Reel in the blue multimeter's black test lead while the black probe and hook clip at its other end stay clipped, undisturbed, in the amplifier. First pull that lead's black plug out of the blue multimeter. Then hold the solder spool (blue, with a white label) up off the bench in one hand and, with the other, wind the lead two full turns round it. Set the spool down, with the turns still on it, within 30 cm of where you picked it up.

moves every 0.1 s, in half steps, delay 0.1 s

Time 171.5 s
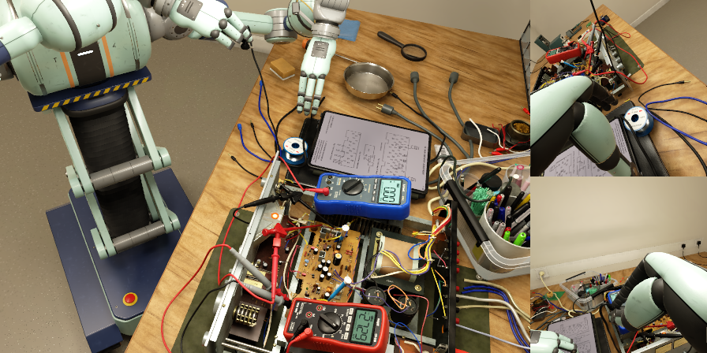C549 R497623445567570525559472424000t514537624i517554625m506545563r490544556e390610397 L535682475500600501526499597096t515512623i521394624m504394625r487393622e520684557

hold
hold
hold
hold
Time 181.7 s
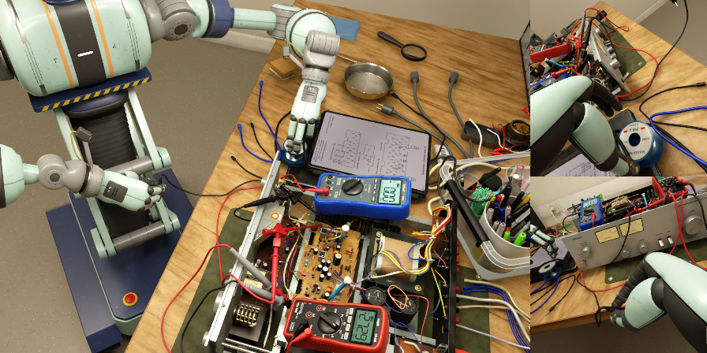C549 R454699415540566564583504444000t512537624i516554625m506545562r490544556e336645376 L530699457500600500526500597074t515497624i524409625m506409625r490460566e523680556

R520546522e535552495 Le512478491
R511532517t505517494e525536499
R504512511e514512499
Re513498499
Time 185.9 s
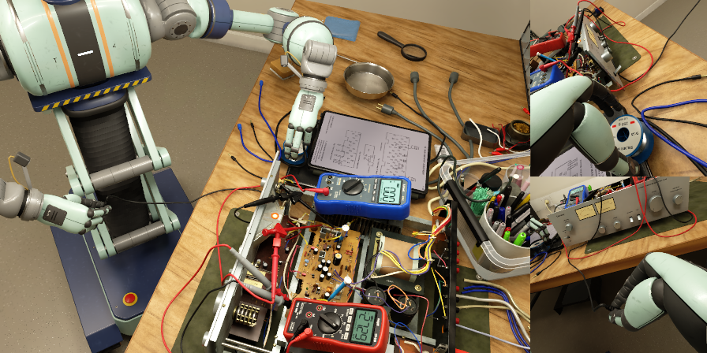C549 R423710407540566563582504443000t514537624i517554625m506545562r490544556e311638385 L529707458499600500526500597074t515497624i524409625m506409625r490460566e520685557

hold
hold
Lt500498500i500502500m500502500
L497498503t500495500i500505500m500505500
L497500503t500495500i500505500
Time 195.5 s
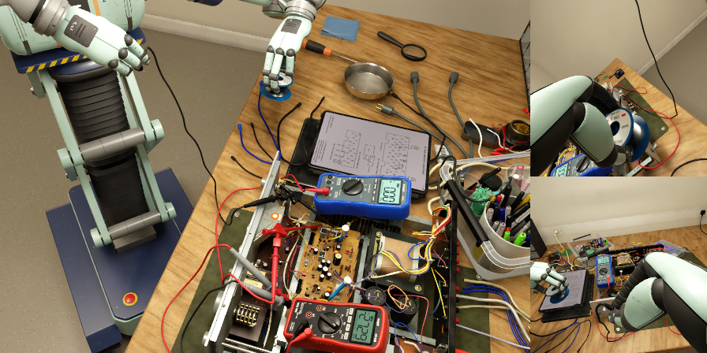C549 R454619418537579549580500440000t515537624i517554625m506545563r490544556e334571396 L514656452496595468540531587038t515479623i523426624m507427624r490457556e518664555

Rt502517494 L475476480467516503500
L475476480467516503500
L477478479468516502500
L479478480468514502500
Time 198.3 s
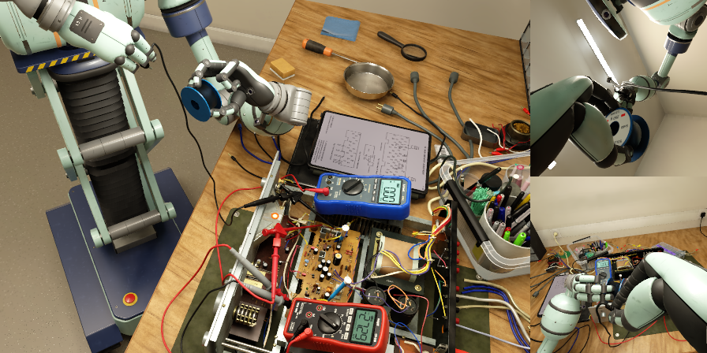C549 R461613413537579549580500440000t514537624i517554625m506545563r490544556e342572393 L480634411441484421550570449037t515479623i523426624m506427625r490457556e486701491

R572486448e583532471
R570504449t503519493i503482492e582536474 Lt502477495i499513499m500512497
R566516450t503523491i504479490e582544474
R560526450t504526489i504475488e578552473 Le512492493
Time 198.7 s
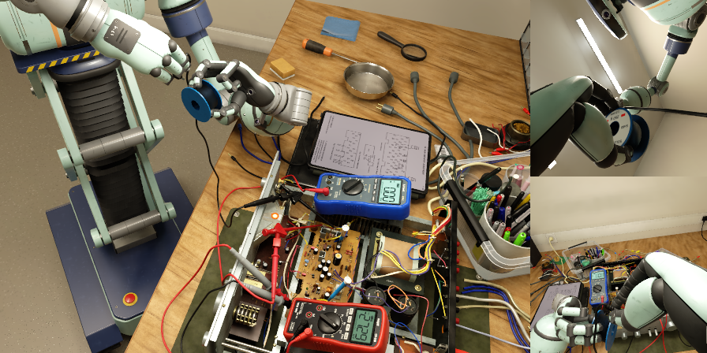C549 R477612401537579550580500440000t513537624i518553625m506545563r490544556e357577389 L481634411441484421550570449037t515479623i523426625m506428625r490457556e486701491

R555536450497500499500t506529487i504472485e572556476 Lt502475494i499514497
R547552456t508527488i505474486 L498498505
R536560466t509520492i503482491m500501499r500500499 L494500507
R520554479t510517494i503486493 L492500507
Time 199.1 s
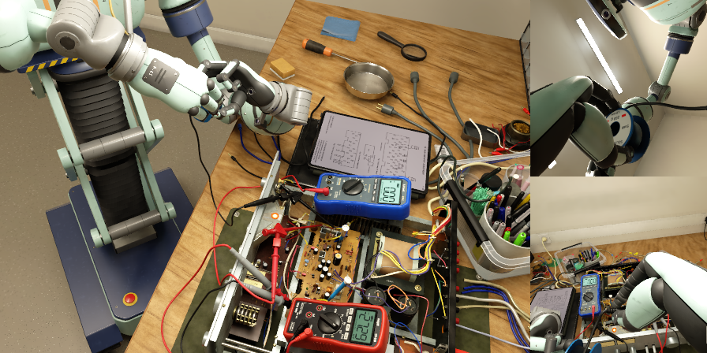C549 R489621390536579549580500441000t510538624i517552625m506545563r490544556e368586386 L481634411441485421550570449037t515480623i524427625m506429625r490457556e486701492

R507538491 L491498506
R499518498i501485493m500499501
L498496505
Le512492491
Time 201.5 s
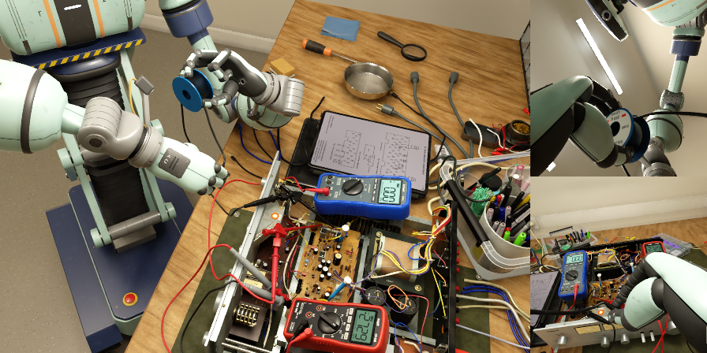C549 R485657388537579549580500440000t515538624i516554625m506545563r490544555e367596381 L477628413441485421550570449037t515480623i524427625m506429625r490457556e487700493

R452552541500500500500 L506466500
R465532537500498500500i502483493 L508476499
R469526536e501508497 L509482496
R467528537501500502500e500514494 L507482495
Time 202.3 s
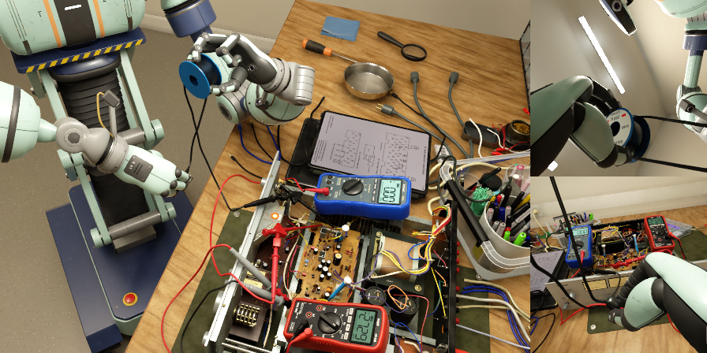C549 R466671401537579550580500440000t515538624i517554626m506545563r490543556e352604377 L482620409441485421550570449037t516480623i524427625m506429625r490457556e494694486

R417506572t503522491i503478489 L533494480
R420486570t504525489i498475486 L532502479
R425468566t507527487i498472483 L531510479501500502500
R439442557t510530485i504468481e457458517 L524522484505500507500
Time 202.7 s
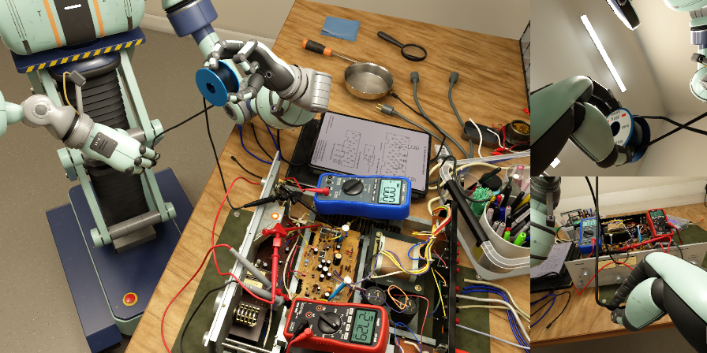C549 R451670413537579549580500440000t511539623i518554625m506545563r490543556e340610376 L489620404441484421550570449037t516480623i524427625m506429625r490457556e496691482

R454420546t511534482i507466479e467432524 L517532489509498512500
R472404537e476418531 L512538493510498515500
R483398528e482416535 L507540497510500515500
R497396519e489422537 L500544500512500515500
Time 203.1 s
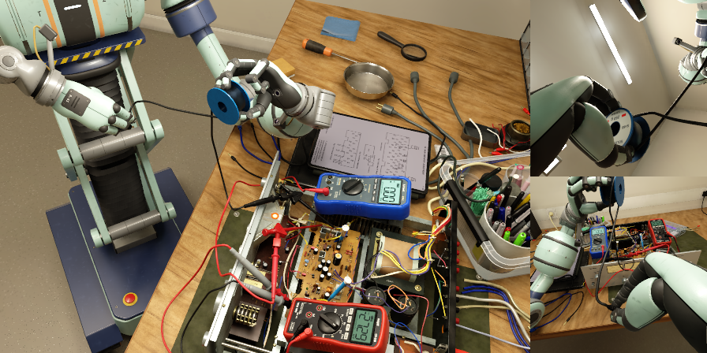C549 R442652421537579549580500440000t512539624i517554625m506545563r490543556e330597381 L493628401443484420543578454037t516480623i524427625m506429625r490457556e494693483

R509394507500500500500e496432534 L495542504512500515500
R521398498e508450525 L490534508510500515500
R529398493t511532483i507468481e516468513 L489516511510500515500
R535402486t511529486i506471484e527482502 L485508512510500515500
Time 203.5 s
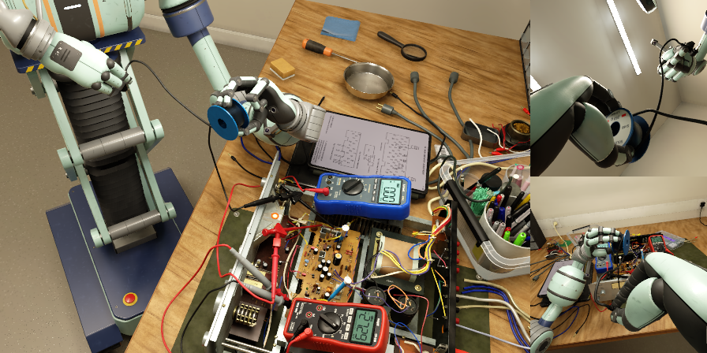C549 R446627421537579549580500440000t512539624i517554625m506545563r490543556e328579391 L492637402444485418532587462037t516480623i524427625m506429625r490457556e487700490

R539406480t511526489i505475487r500501500e539490495 L482506514510500515500
R547414473t510522491i504478489m500501499 L479506517512500515500e487512520
R553424466t510516494i503484493 L476504520512500515500e485514523
R550446469t508517494 L478502520510500513500e485512517
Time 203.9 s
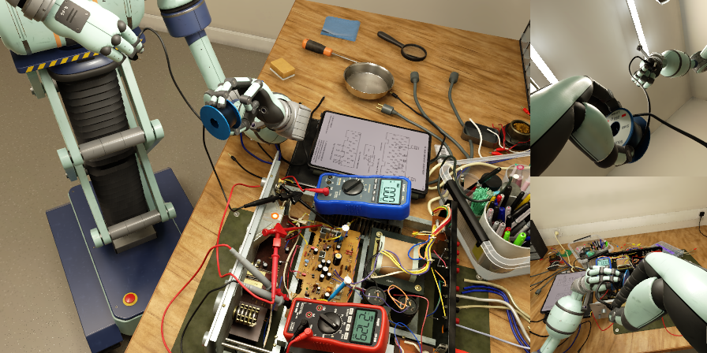C549 R456608415536579549580501440000t516537624i517554625m506546562r490544556e336575392 L488638405446486417522593470037t515480623i524427625m506429625r490457556e482704497

R538468476t505517494 L483502516506500510500
R519484488t503516494i501483492
R503494497m500499501 L495498504
Rt503517494
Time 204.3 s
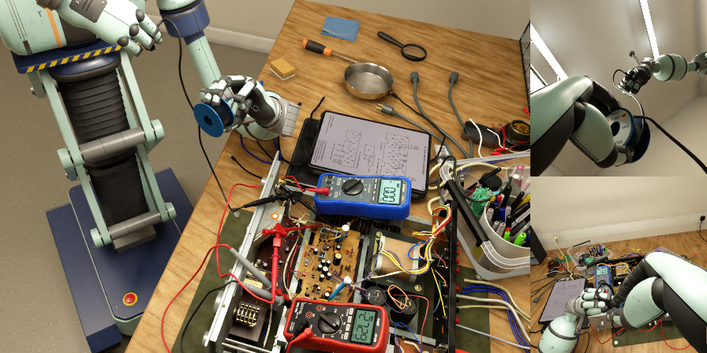C549 R462604411536579550580501440000t517537624i519554625m506546562r490544556e341575391 L486639407447486416517595473037t515480623i524427625m506429625r490457556e480706500

hold
R500498504499500498500 L497496503501500502500
R513494495 L492498507502500506500
R527492481499502498500 L486500514506502509500
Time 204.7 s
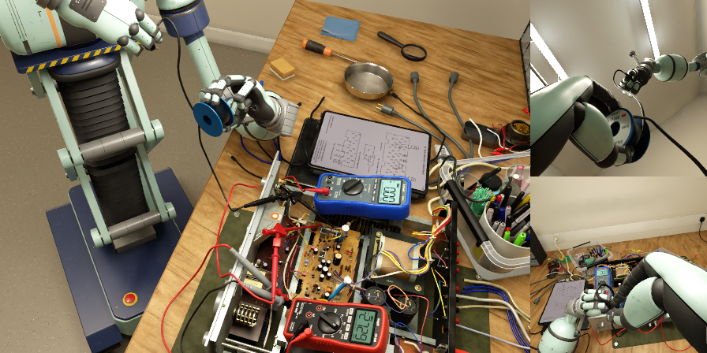C549 R462604411537579549580500440000t517537624i519554625m506545563r490544556e341575391 L486639407447486416517595474037t515480623i524427625m506429625r490457556e480706500

R552494464 L478502520510502513500
R573502450 L469504525514500518500
R579522445t503519493i501481492e593538478 L468504528516500519500
R576542448t504523491i502478490e587544481 L470504527516500519500
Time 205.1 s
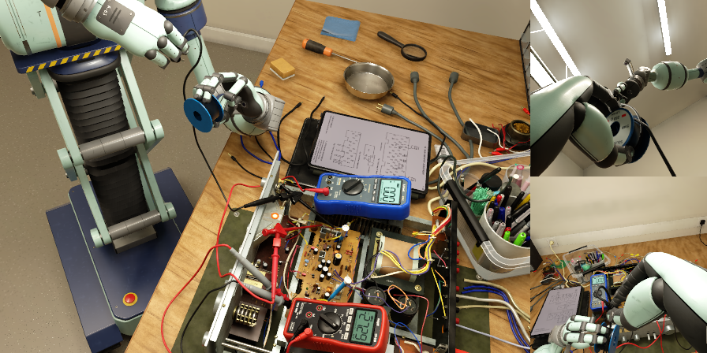C549 R475603401537579549580500440000t517537624i519554625m506545563r490544556e352578389 L480640411448487416505598482037t515480623i524427625m506429625r490457556e475708506

R566560454499502498500t504526488i503475487e580550479 L473502524514502520500
R556574463499504498500t505530486i506472485 L478502521514504520500
R544588470499506498500t505533483i507469482 L485502521514506518500
R534596478499508498500t505535481i507466480 L491502521514506518500
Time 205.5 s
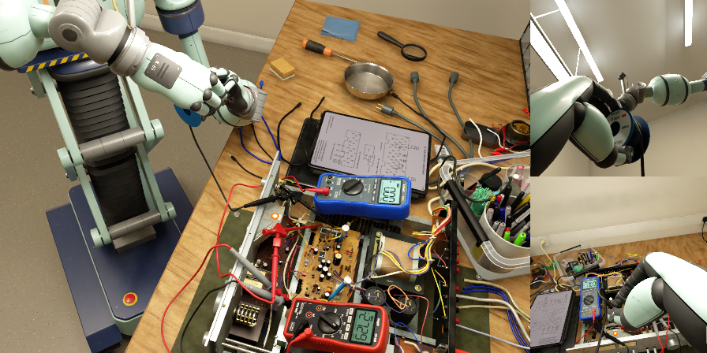C549 R489618391538578549579500439000t517538624i516554625m506545563r490544556e366585386 L475641416448490415490599494037t515480623i524427625m506429625r490457556e470710516

R520598486497510499500t505533483i507468482 L498498518514508518500e522496517
R508602493497510499500t503525488i505475487m500501499r500500499 L504496516513510516500
R492600501500512500500t502517493i503482492e519524494 L509484512516512517500
R480598508500512500500t502515494i503483493 L514472509518512519500
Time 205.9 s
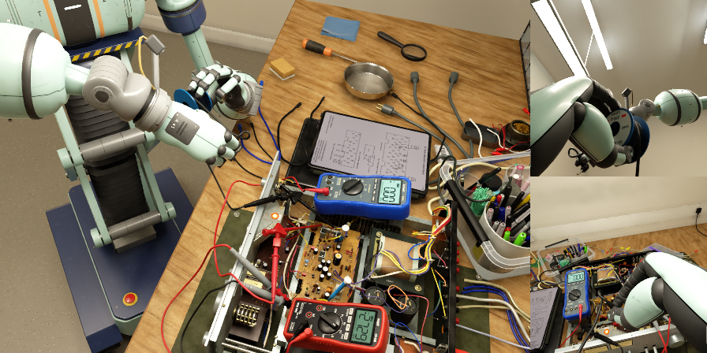C549 R494640387542578546575499434000t516538624i517554625m506545562r490544555e371592384 L476641419444492418477597506037t515480623i524427625m506429625r490457556e472709524

R469578521500512500500t502516494 L519470505516510517500
R463564532501510502500t504515495i498482492r500500501e504508499 L520474501515510516500
R463554536498510501500e489542478 L521476498515510516500t504475494m499511497
R456550547500512500500e477570464 L525480492517510517500t503475494
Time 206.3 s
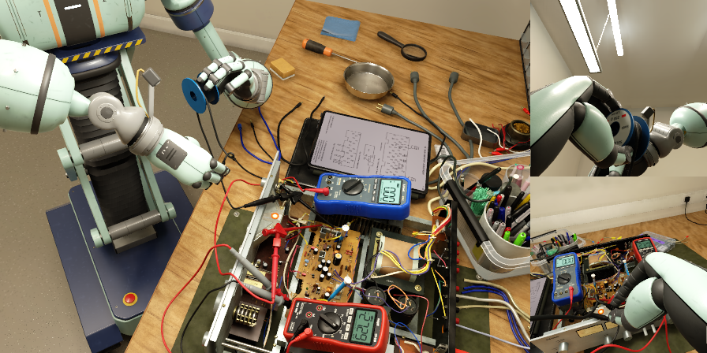C549 R488657391545579543569500428000t514538624i522553626m506546562r490544555e371588385 L480636419438494422466592520037t515480623i524427625m506429625r490457556e484705528

R450544563500514500500t506516494i495483491m500499501e477564470 L531484486520512518500
R449530576500514500500t503515494i492489494 L533494487522514517500
R453512588500514500500 L534502489523514519500
R460490589500514500500i500484493 L529510491523514519500
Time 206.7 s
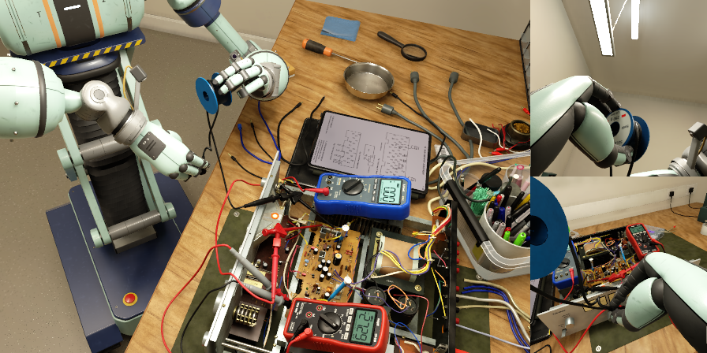C549 R478664404550578538561499421000t511538624i518554625m506545563r490544556e365601379 L487634416431497428457582538037t515480623i524427625m506429625r490457556e499696530

R470474587501514502500t505515495i503482492e525486509 L525514492524514516500e543466496
R484456579501514502500t505519493i504478490e538466519 L521516498526514516500e540464499
R496442572498514501500t505522491i504475488e545456525 L517518504526514516500e538464502
R511432560498514501500t505526488i504472485e542452531 L512516508525514514500e534464504
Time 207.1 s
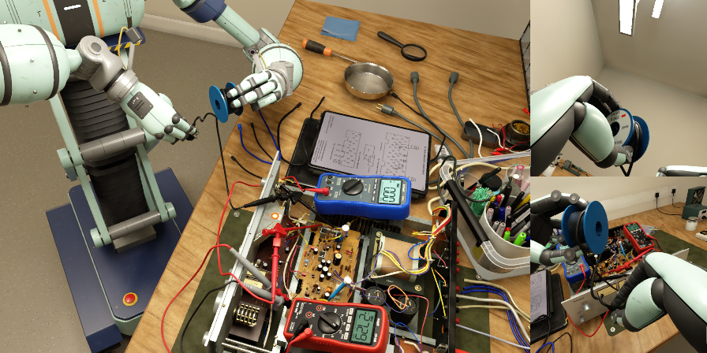C549 R472657421554578532552500414000t511538624i517554625m506545563r490544556e369598381 L492638414423501436452567557037t515480623i524427625m506429625r490457556e508688533

R521426543500514500500t506530486i506469482e537452533 L511512511527514513500e538460504
R526424526500514500500t508533483i507467479 L509506512527512513500e538454504
R523428515500512500500t510533483i506467478 L507502512527510513500e536454503
R522428500500508500500t516530485i505474483 L504500511526508511500e538446504
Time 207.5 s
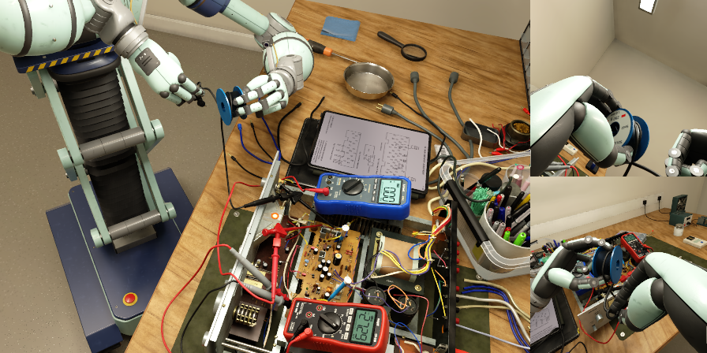C549 R478640428557578525541499409000t507556616i520533615m506545562r490544556e378583391 L494641416416504445453546575037t517480624i524427625m505429625r490457556e517676540

R517432489502504499500t511515492i502491494 L504500509526506511500
R512448482t509513494i501494497m500499500 L501496508521502509500
R509468479i501494496 L498494507515500505500
R504484490t505482509i496521511m500497512r500496510
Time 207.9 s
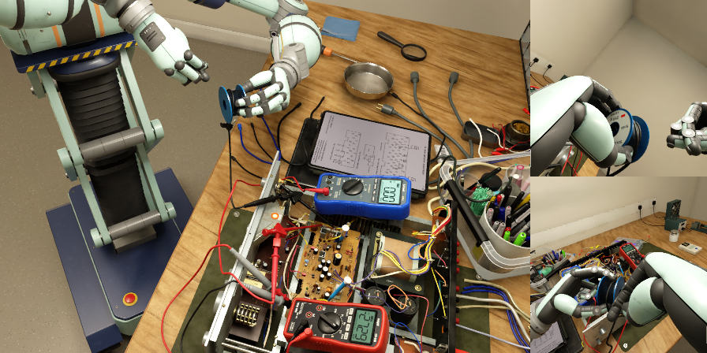C549 R481630425557578525539500408000t510558615i521531614m506546563r490544556e377579392 L494641417415507448453531582037t515480623i524427625m505429625r490457556e522666543

Rt505483509i497519511 L498498507
Ri497518510m500498510
Rt506492505r500500503
Rt506493502i499507503
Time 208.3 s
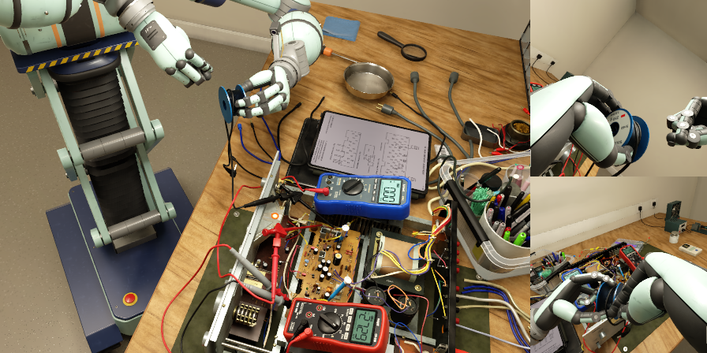C549 R482629424557578525539500408000t508550621i519540622m506543574r490540565e376579392 L494641417415508448453530583037t515480623i524427625m505429625r490457556e524663544

Rt506493503i499510503 L498498505
hold
Rt506494503i500509503
R497498503
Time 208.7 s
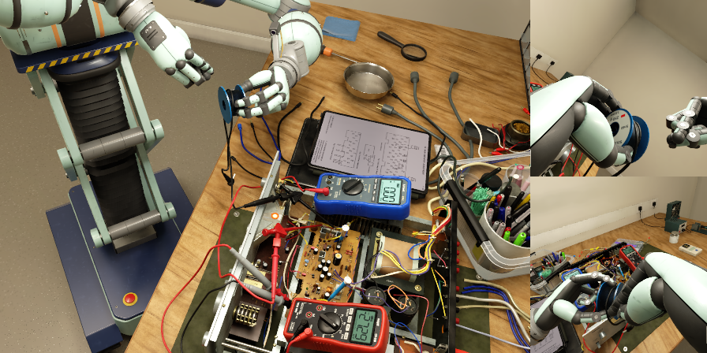C549 R482629424557578525540500408000t508548621i519542622m506544574r490540566e376579392 L494641417415508448453530583037t515480623i524427625m505429625r490457556e524663544

Rt505494502i500509503
hold
R499498503i500509503
Rt504496502i500508503
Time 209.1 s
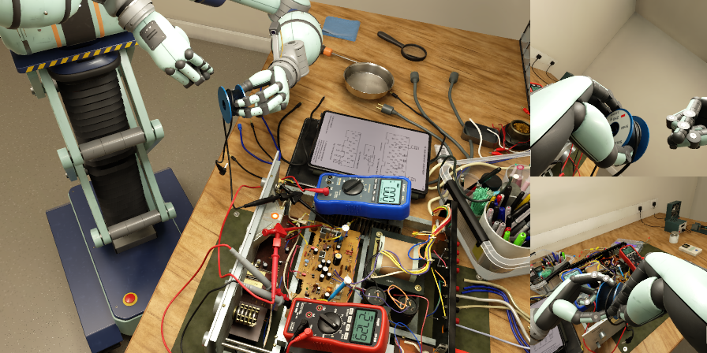C549 R481629424557578525540500408000t508547621i519542622m506544574r490540566e376579392 L494641417415508448453530583037t515480623i524427625m505429625r490457556e524663544

Ri501508503
hold
Rt504496502
hold
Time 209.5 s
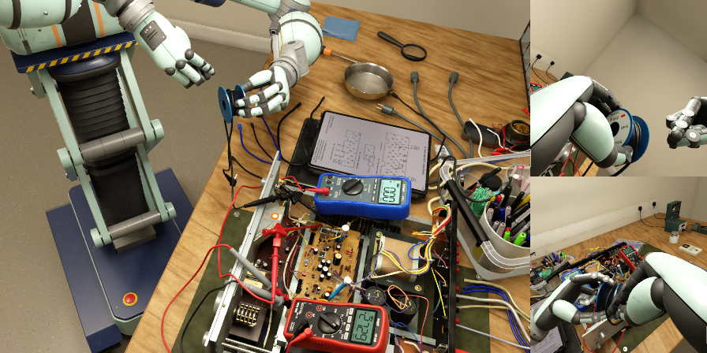C549 R482629424557578525539500408000t508547622i520544623m506544574r490540566e376579392 L494641417415508448453530583037t515480623i524427625m505429625r490457556e524663544

Ri500507502
Rt503495501
Ri501507502
Rt503496501
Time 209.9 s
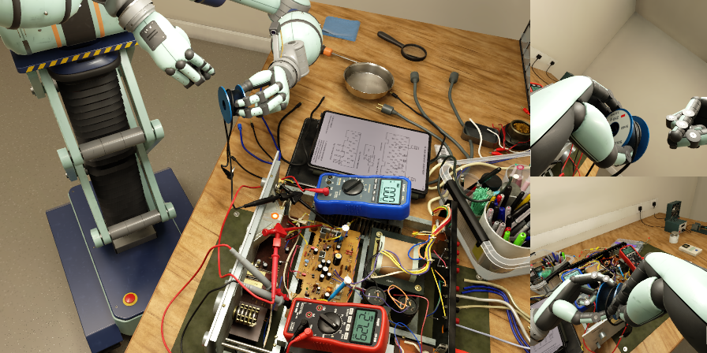C549 R482629424557578525540500408000t508546622i520544623m506544574r490540566e376579392 L494641417415508448453530583037t515480623i524427625m505429625r490457556e524663544

Rt503498501i502505502
Rm500500499r500500499
Rm500500498r500500498
Rt502498501
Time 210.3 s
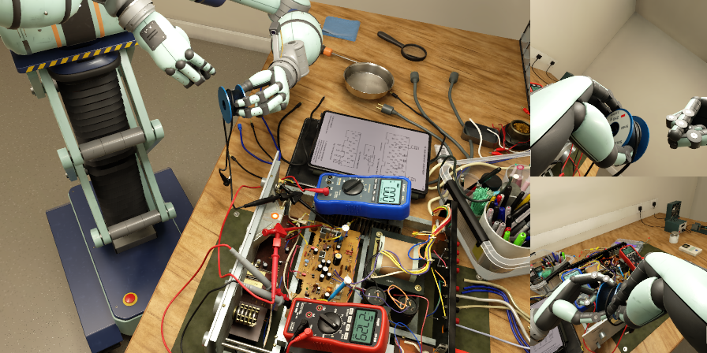C549 R482629424557578525540500408000t509546621i521545624m506544573r490540565e376579392 L494641417415508448453530583037t515480623i524427625m505429625r490457556e524663544

hold
Ri500503501
hold
hold
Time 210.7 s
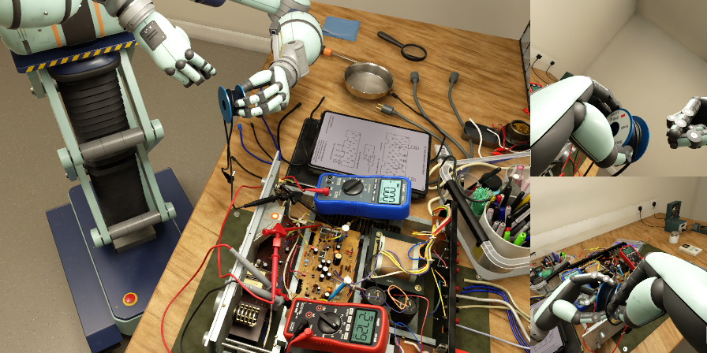C549 R482629424557578525540500408000t509546622i521546624m506544572r490540564e376579392 L494641417415508448453530583037t515480623i524427625m505429625r490457556e524663544

hold
hold
hold
hold
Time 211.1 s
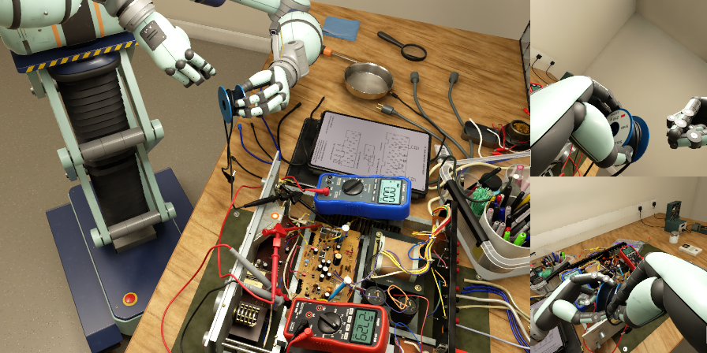C549 R482629424557578525540500408000t509546622i521546624m506544572r490540564e376579392 L494641417415508448453530583037t515480623i524427625m505429625r490457556e524663544

hold
hold
hold
hold
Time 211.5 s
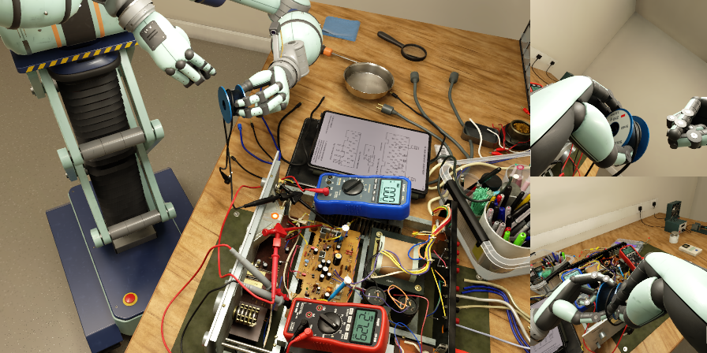C549 R482629424557578525540500408000t509546622i521546624m506544572r490540564e376579392 L494641417415508448453530583037t515480623i524427625m505429625r490457556e524663544

Ri501503501
hold
hold
hold
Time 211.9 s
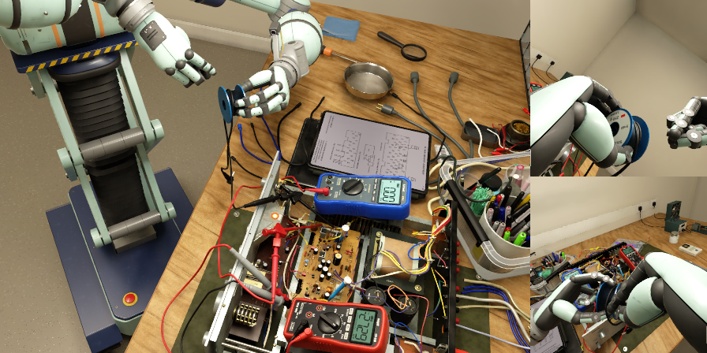C549 R482629424557578525540500408000t509546622i521546624m506544572r490540564e376579392 L494641417415508448453530583037t515480623i524427625m505429625r490457556e524663544

hold
hold
hold
hold
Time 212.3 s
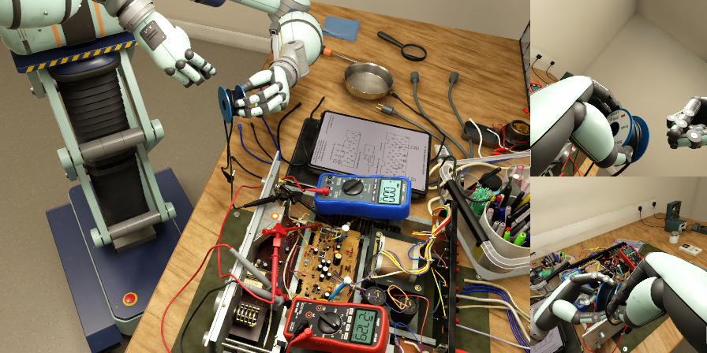C549 R482629424557578525540500408000t509546622i521546624m506544572r490540564e376579392 L494641417415508448453530583037t515480623i524427625m505429625r490457556e524663544

hold
hold
hold
hold
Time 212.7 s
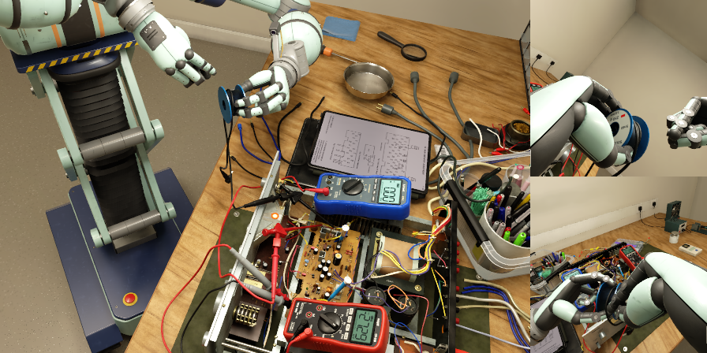C549 R482629424557578525540500408000t509546622i521546624m506544572r490540564e376579392 L494641417415508448453530583037t515480623i524427625m505429625r490457556e524663544

hold
hold
hold
hold
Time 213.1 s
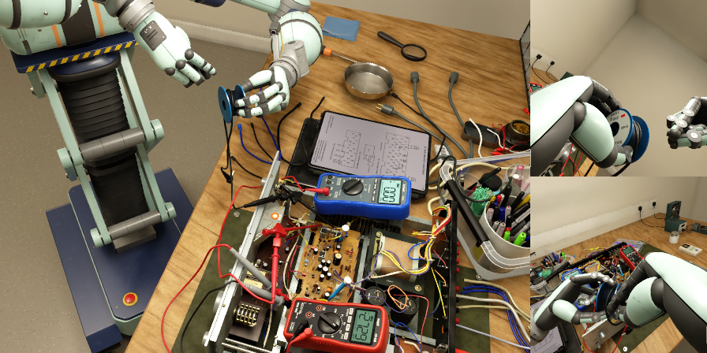C549 R482629424557578525540500408000t509546622i521546624m506544572r490540564e376579392 L494641417415508448453530583037t515480623i524427625m505429625r490457556e524663544

hold
Ri500503501
hold
hold
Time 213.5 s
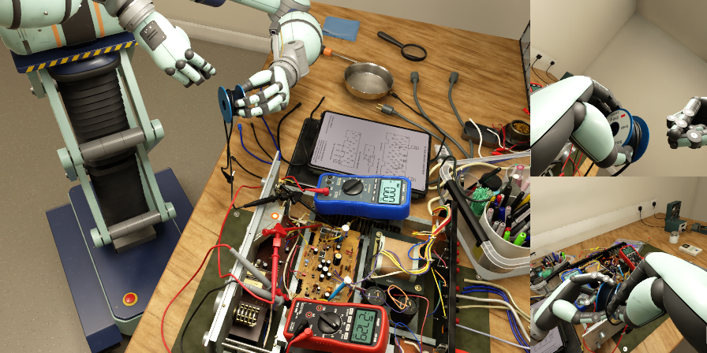C549 R482629424557578525540500408000t509546622i521546624m506544572r490540564e376579392 L494641417415508448453530583037t515480623i524427625m505429625r490457556e524663544

hold
hold
hold
hold
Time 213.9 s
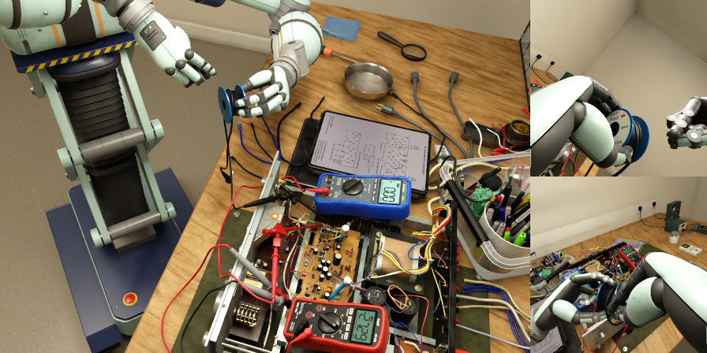C549 R482629424557578525540500408000t509546622i521546624m506544572r490540564e376579392 L494641417415508448453530583037t515480623i524427625m505429625r490457556e524663544

hold
hold
hold
hold
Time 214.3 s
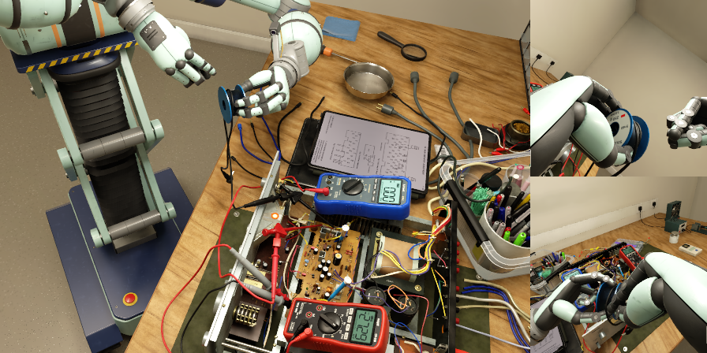C549 R482629424557578525540500408000t509546622i521546624m506544572r490540564e376579392 L494641417415508448453530583037t515480623i524427625m505429625r490457556e524663544

hold
hold
hold
hold
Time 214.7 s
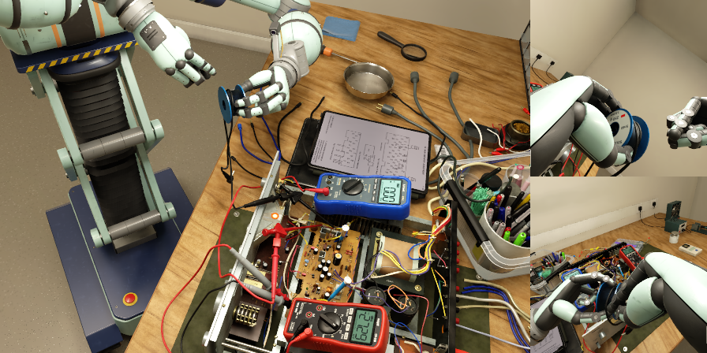C549 R482629424557578525540500408000t509546622i521546624m506544572r490540564e376579392 L494641417415508448453530583037t515480623i524427625m505429625r490457556e524663544

hold
hold
hold
Ri501504501
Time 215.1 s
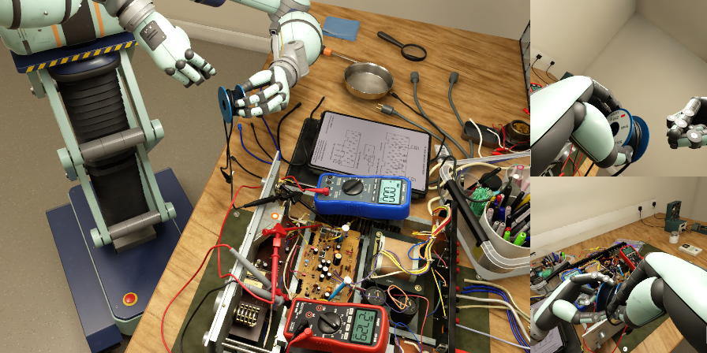C549 R482629424557578525540500408000t509546622i521546624m506544572r490540564e376579392 L494641417415508448453530583037t515480623i524427625m505429625r490457556e524663544

hold
hold
hold
hold
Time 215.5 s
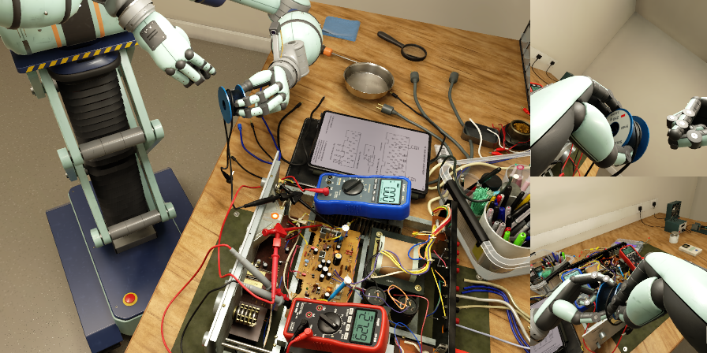C549 R482629424557578525540500408000t509545622i521545624m506544572r490540564e376579392 L494641417415508448453530583037t515480623i524427625m505429625r490457556e524663544

hold
hold
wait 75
Ri500504502
hold
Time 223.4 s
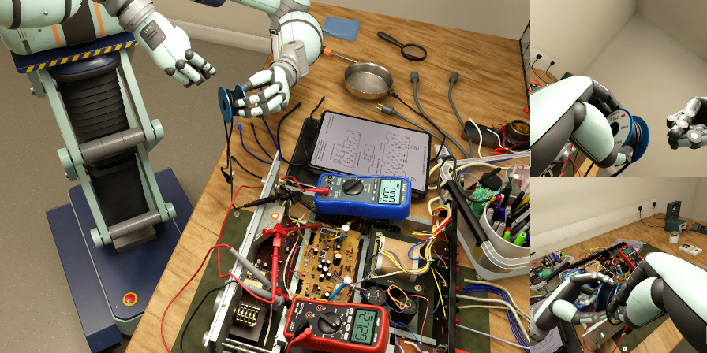C549 R482629424557578525540500408000t509545622i521545624m506544572r490540564e376579392 L494641417415508448453530583037t515480623i524427625m505429625r490457556e524663544

hold
Rt502501500i500501500m500500499r500501499
R494502500t502500500i501501500
R482514492501500497500t502493501i500506502m500499500r500501500
